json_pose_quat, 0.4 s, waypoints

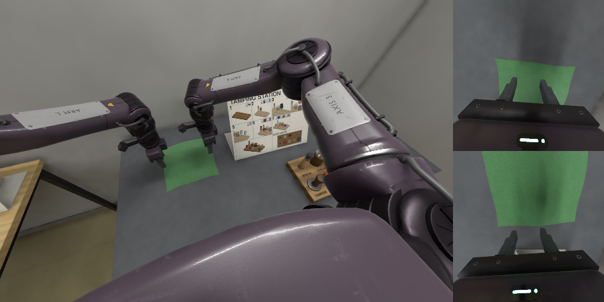R 551 -99 101, -1 0 -100, 100 1 -1, 48. L 551 109 101, 0 0 -100, 100 1 0, 48. Base. Camera 127 -26 658, 54 -21 -81, -36 -93 0
{"right": {"position": [0.551, -0.099, 0.101], "rotation": [0.002, -0.704, -0.710, 0.004], "gripper": 0.048}, "left": {"position": [0.551, 0.109, 0.101], "rotation": [0.002, -0.705, -0.710, 0.001], "gripper": 0.048}, "base": [0.000, 0.000, 0.000]}

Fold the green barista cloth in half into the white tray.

{"right": {"position": [0.572, -0.098, 0.050], "rotation": [-0.004, -0.704, -0.710, -0.001]}, "left": {"position": [0.573, 0.110, 0.049], "rotation": [-0.001, -0.705, -0.710, 0.000]}}
